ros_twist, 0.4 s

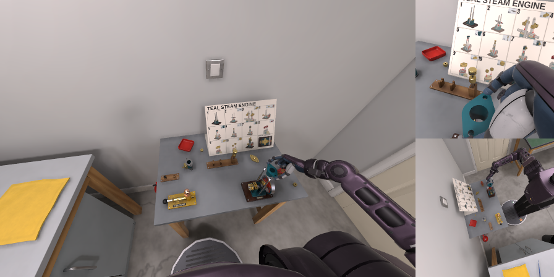R 353 -322 211, 2 61 -79, 100 -3 0, 39, tips 13 5 105, 14 75 106, 5 38 52, -9 36 47, -18 35 43. Base. Camera 127 -17 710, 66 -11 -75, -17 -99 0

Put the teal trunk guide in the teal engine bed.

twist: {linear: {x: 0.002, y: 0.024, z: -0.013}, angular: {x: -0.02, y: -0.01, z: 0.00}}
gripper: {position: 0.024}
thumb: {thumb_x: 0.000, thumb_y: 0.000, thumb_z: 0.000}
index: {index_x: 0.000, index_y: 0.000, index_z: 0.000}
middle: {middle_x: 0.000, middle_y: 0.000, middle_z: 0.000}
ring: {ring_x: 0.000, ring_y: 0.000, ring_z: 0.000}
little: {little_x: 0.000, little_y: 0.000, little_z: 0.000}
cmd_vel: {linear: {x: 0.000, y: 0.000}, angular: {z: 0.000}}
